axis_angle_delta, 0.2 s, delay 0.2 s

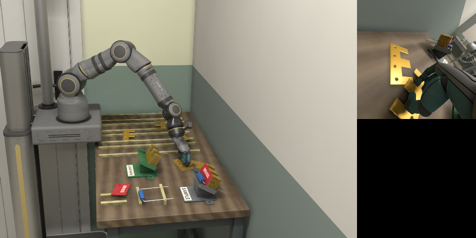R 491 -294 850, 2 1 -100, 19 -98 -1, 10, tips 15 23 91, 15 54 92, 5 36 59. Base. Camera 157 -1789 1626, 19 92 -36, 98 -19 3

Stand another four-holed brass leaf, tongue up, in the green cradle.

position: 0.0 0.0 0.4; gripper: 0.0; thumb: 0.0 0.7 -0.3; index: 0.1 -0.7 -0.3; middle: 0.0 0.0 -0.4
base: 0.0 0.0 0.0
